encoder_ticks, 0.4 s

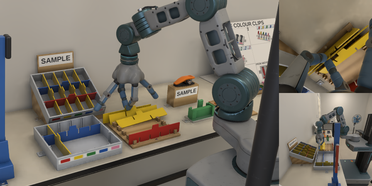R joints 11 -37 20 105 0 55 -154, 565 133 62, 0 0 -100, -100 0 0, 0, tips 0 -8 157, 120 0 141, 0 8 157, -119 0 142. Torso joints 510. Camera -513 776 636, 78 -50 -39, -52 -85 5
2178,1623,2275,3238,2049,2678,293,0,0,-8,157,120,0,141,0,8,157,-119,0,142,510

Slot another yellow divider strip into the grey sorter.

2176,1627,2261,3224,2049,2706,292,0,0,4,150,109,0,148,0,-8,146,-109,0,150,510
